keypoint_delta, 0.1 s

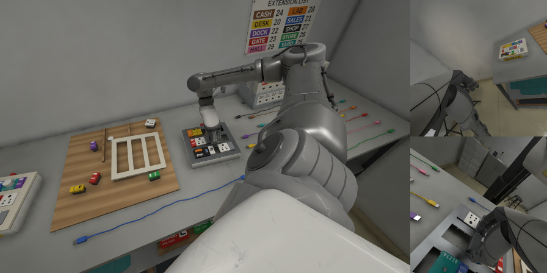R 35 563 553, -2 99 10, 28 10 -96, 39, tips 14 22 134, 25 77 135, 7 77 135, -11 46 60. L -622 332 -311, 0 100 0, 79 0 -61, 104, tips 9 10 133, 25 -112 135, 6 -113 135, -11 -113 131. Base. Head -52 46. Camera 643, 0 72 70, 100 0 0

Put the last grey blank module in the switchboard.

R500505499503502487495499515t501522495i499490497m500490497r500500500 L499500500501500501501500501 B500500500 E501500
